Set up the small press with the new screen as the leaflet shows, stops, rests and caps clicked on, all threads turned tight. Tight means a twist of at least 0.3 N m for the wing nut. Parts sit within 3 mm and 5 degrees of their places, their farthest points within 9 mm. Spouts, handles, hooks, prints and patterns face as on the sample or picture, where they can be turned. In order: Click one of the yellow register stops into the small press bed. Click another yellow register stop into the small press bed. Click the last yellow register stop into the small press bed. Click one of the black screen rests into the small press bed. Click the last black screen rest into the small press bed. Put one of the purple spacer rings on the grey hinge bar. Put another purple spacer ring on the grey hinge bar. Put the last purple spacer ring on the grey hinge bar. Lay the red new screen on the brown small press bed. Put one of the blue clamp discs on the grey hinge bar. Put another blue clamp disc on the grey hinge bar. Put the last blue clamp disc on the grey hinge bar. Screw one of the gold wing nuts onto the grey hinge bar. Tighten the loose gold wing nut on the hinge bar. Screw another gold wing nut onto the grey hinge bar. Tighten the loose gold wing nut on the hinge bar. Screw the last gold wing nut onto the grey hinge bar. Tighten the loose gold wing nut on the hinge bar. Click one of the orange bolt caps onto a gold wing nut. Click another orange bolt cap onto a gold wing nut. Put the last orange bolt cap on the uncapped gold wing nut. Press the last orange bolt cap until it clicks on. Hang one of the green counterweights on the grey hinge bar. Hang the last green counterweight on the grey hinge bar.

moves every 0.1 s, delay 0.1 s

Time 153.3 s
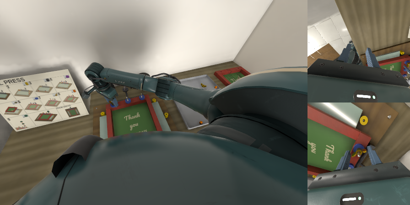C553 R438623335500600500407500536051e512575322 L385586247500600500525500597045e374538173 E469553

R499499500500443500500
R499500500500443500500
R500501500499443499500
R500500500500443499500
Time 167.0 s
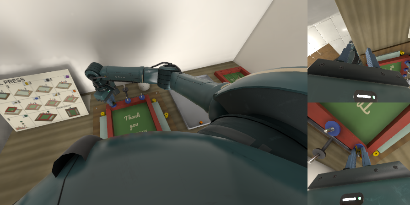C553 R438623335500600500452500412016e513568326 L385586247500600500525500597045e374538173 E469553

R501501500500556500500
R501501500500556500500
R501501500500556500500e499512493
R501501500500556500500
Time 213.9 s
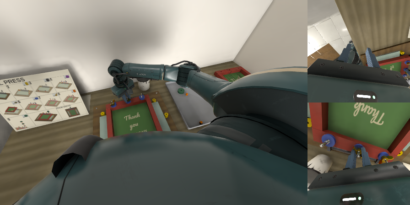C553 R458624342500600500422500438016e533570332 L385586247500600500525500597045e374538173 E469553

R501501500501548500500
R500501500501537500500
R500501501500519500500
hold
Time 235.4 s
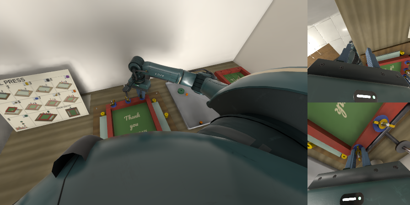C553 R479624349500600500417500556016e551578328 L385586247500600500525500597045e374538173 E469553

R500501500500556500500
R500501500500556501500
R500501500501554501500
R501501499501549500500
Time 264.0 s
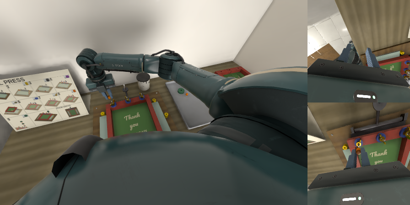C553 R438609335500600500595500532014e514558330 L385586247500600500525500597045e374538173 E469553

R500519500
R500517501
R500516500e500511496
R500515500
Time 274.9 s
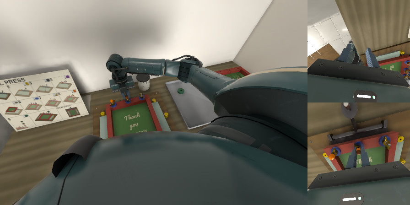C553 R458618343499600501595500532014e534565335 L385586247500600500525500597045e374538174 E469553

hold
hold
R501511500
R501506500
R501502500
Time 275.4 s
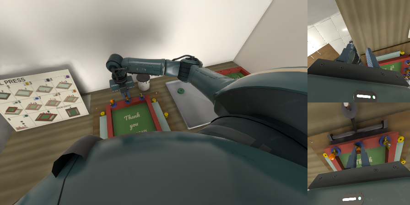C553 R459617343499600501595500532014e534565335 L385586247500600500525500597045e374538173 E469553

R500499500
hold
R500498500
hold
hold
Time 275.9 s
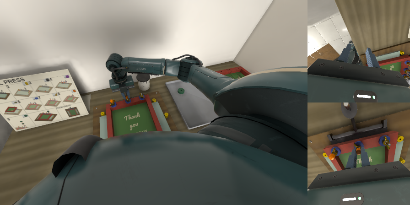C553 R459617342500600500595500532014e534564334 L385586247500600500525500597045e374538173 E469553

hold
hold
R500491500
R500482500
R500480500
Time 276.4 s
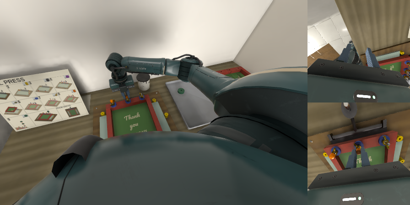C553 R459614342500600500595500532014e534562335 L385586247500600500525500597045e374538173 E469553

R500484500
R500491500
hold
hold
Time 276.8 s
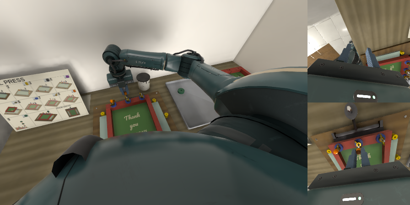C553 R459609342500600500595500532014e534560336 L385586247500600500525500597045e374538173 E469553

hold
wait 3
R500508500
R500515500
R500518500
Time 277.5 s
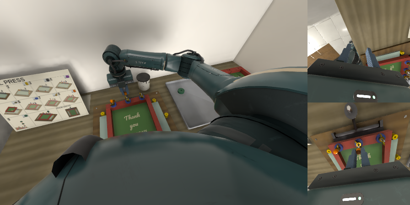C553 R459610342500600500595500532014e534561335 L385586247500600500525500597045e374538173 E469553

R500517500
R500516500
R500516500
R500514501
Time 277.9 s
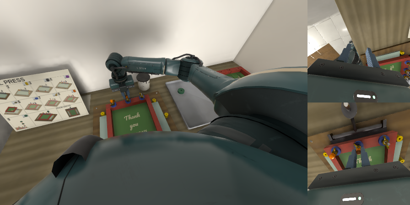C553 R459617342500600500595500532014e534564334 L385586247500600500525500597045e374538173 E469553

R500517500
R500518500
hold
hold
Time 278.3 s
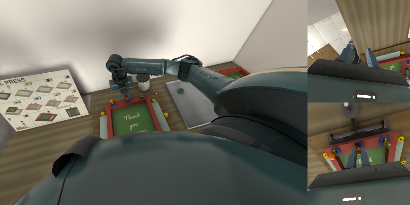C553 R458618343499600501595500532014e533564335 L385586248500600500525500597045e374538174 E469553

R501512500
R500506501
R500501501
R500498500
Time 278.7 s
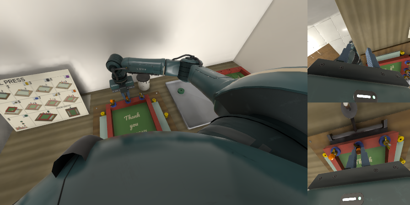C553 R459617342500600500595500532014e534564334 L385586247500600500525500597045e374538173 E469553

R499497500
hold
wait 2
R500497501500500500511
hold
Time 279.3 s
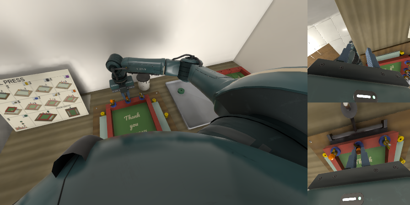C553 R459618342500600500595500531014e534564334 L385586247500600500525500597045e374538173 E469553

R500498500
hold
R501496500
R502487500500501500500
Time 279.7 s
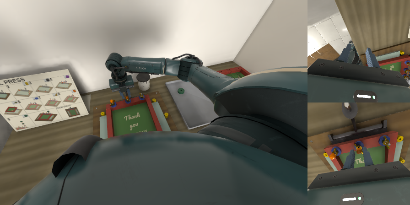C553 R459617342500600500595500531025e534563335 L385586247500600500525500597045e374538173 E469553

R512481503500504500500
R531483508500508500500e528497504
R547491514500512500500
R556501516500514499500
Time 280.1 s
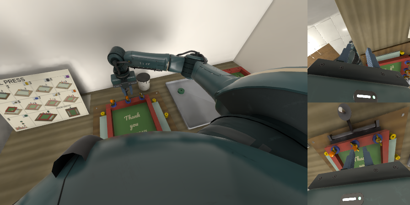C553 R465610344500600500597500526025e540561336 L385586247500600500525500597045e374538173 E469553

R558506516500515499500
R559507516500516499500
R559508516500517499500
R559508517500518499500
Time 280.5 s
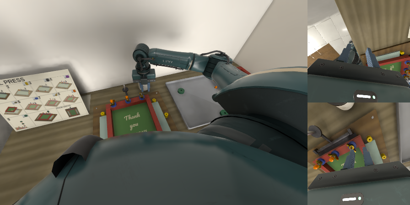C553 R489611351501600501600499504025e562561334 L385586247500600500525500597045e374538173 E469553

R559508517501519499500
R559508516501519499500
R559508516501519499500
R559508517500519499500
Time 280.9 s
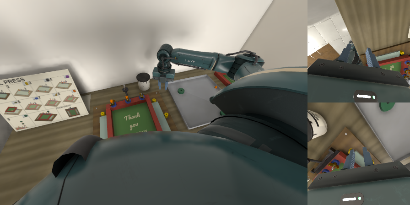C553 R518615358502600501596498472025e587556324 L385586247500600500525500597045e374538173 E469553

R558507517501519500500
R558507516501519500500
R559508516501519499500
R559508517501520499500
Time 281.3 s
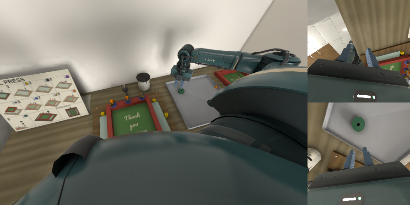C553 R543619365503600501584498446025e599550316 L385586247500600500525500597045e374538173 E469553

R559507517501520499500
R559507516501519499500
R558507516501518499500
R559507516502517499500
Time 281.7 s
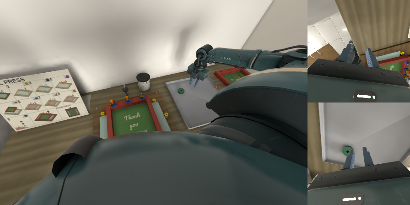C553 R566622372505600501568498426025e604546311 L385586247500600500525500597045e374538173 E469553

R559508516502517500500
R559508516501516500500
R557508516501515499500
R553508515501514499500
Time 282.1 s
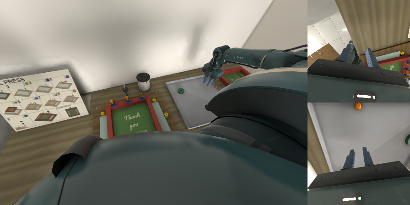C553 R594625380505600501544499410025e605545310 L385586247500600500525500597045e374538173 E469553

R546510513501512499500
R538512510501509499500
R526513507501506500500
R514512504
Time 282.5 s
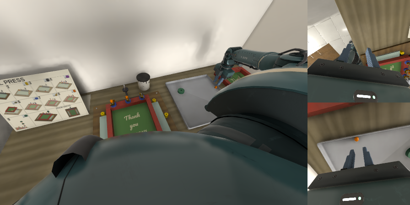C553 R613630384506600502529500404025e601551313 L385586247500600500525500597045e374538173 E469553

R506509502
R502505501
hold
hold
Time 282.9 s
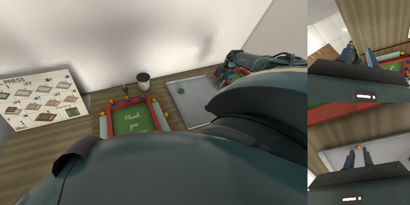C553 R616633385506600502528500404025e599553315 L385586247500600500525500597045e374538173 E469553

hold
hold
R498504501501500498503
R497508502501500496500
R498513502
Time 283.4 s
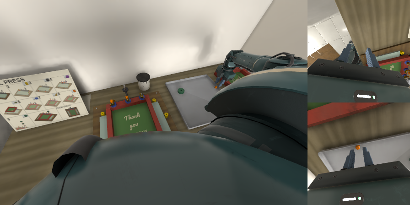C553 R615634386507600503528500404026e599553314 L385586247500600500525500597045e374538173 E469553

R499516501
R500515500
R500511500
R500506500
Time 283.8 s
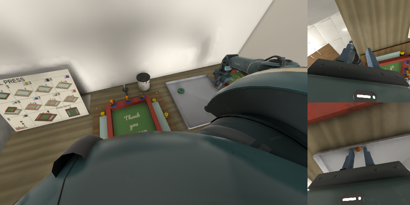C553 R615640386510599503528500404028e596557316 L385586247500600500525500597045e374538173 E469553

R500502500
hold
hold
R499500500500500500472
hold
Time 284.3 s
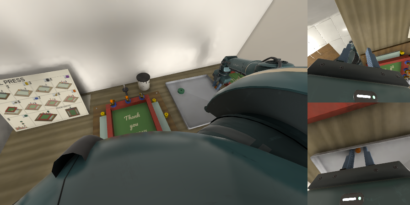C553 R615641386510599503528500404028e596557316 L385586247500600500525500597045e374538173 E469553

hold
R501500500
hold
hold
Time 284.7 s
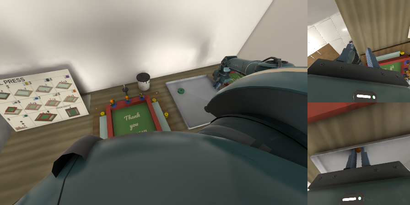C553 R615641386510599503528500404014e596557316 L385586247500600500525500597045e374538173 E469553

R499495500
R500485500
R498471499500498500500
R494457499500494500500
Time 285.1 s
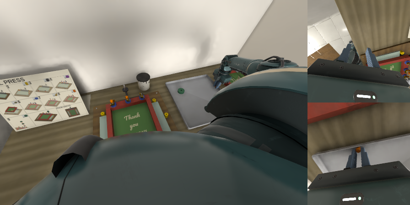C553 R615637386510599503528500404014e599553314 L385586247500600500525500597045e374538173 E469553

R483453495500489500500
R468457491500486500500
R455467487499484500500
R446477485499482500500
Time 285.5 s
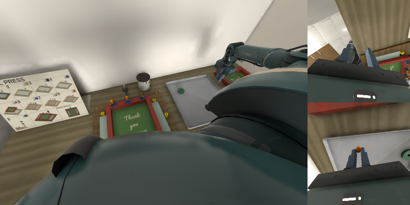C553 R607620384510599505541500409014e606544309 L385586247500600500525500597045e374538173 E469553

R441487484500481500500
R440493484500480501500
R440495484499479501500
R440495483499479500500
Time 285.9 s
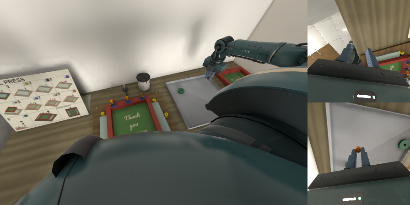C553 R583613377508599507565500424014e608540306 L385586247500600500525500597045e374538173 E469553

R439495483500479500500
R439495483500478501500
R440495484499478501500e485511517
R440495484499478500500
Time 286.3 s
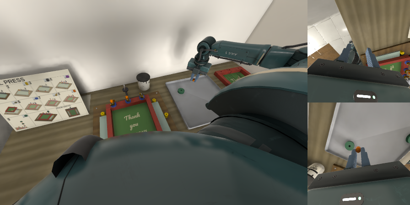C553 R554610369505599510588500452014e603545312 L385586247500600500525500597045e374538173 E469553

R439494484500478500500
R440495483500479500500
R440495483500479500500
R440495483500479500500
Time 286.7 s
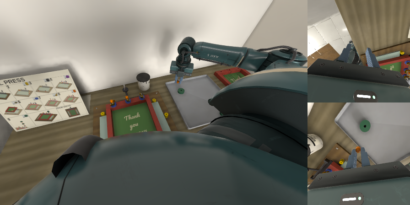C553 R528608362502599510599500483014e591553322 L385586247500600500525500597045e374538173 E469553

R440495483500480500500
R440495483500481501500
R442496483500483501500
R444496483499484500500
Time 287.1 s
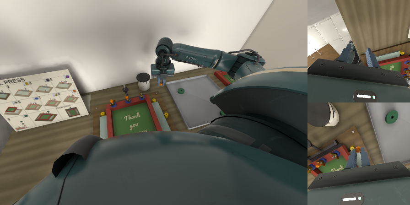C553 R502606355498599511599500512014e573559331 L385586247500600500525500597045e374538173 E469553

R450499485500487500500
R459503488500490500500
R472507492500493500500
R484510496
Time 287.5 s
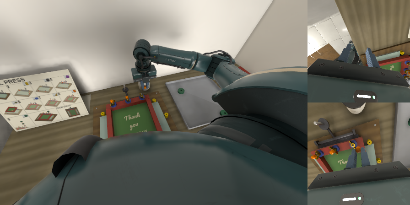C553 R482606349497599510595500530014e557562335 L385586247500600500525500597045e374538173 E469553

R493508498
R498504499
hold
hold
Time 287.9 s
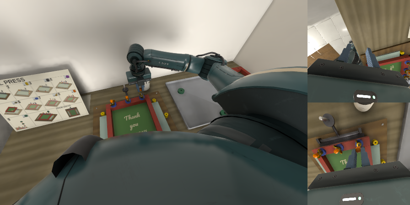C553 R479608348497599510595500532014e556563335 L385586247500600500525500597045e374538173 E469553

hold
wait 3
R501507500
R501514499
R501518499
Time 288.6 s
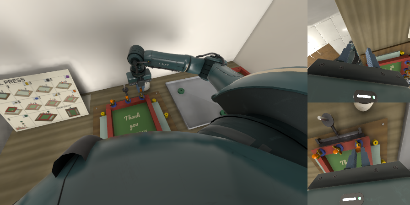C553 R480610348497599510595500531014e556563335 L385586247500600500525500597045e374538173 E469553

R501517500
R500516500
R500515500
R500514500
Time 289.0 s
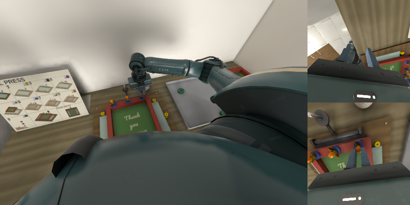C553 R480617348496599510595500531014e556566334 L385586247500600500525500597045e374538173 E469553

R501515500
R501516500
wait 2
R501511500
R501506500
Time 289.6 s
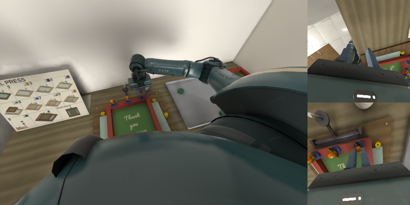C553 R479617348496599511595500531014e556566334 L385586247500600500525500597045e374538174 E469553

R501502500
R501500500
R500499500
R500499500
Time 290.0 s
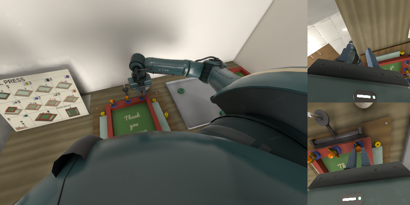C553 R480617348497599510595500531014e556566333 L385586247500600500525500597045e374538173 E469553

hold
hold
R500490500
R500481500
R500479500
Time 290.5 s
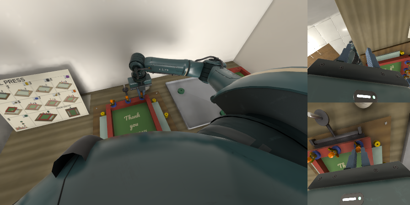C553 R480614348497599510595500531014e556564334 L385586247500600500525500597045e374538173 E469553

R500484500
R500491501
hold
hold
